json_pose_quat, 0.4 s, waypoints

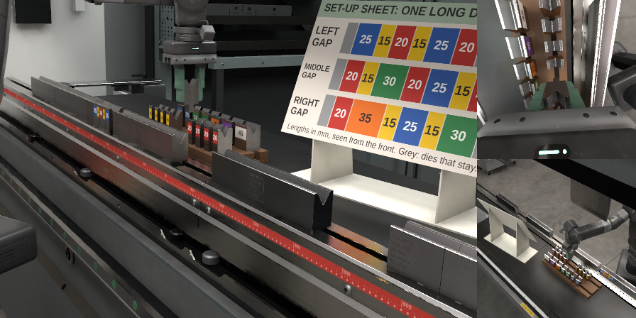R 364 -416 128, 0 0 -100, -90 43 0, 36. Base. Camera -744 -1184 339, 84 48 -25, 50 -86 3
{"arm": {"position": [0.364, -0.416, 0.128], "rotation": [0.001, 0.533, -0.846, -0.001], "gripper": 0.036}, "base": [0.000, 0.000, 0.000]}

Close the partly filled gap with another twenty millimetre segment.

{"arm": {"position": [0.361, -0.393, 0.130], "rotation": [0.000, 0.533, -0.846, 0.000], "gripper": 0.026}}
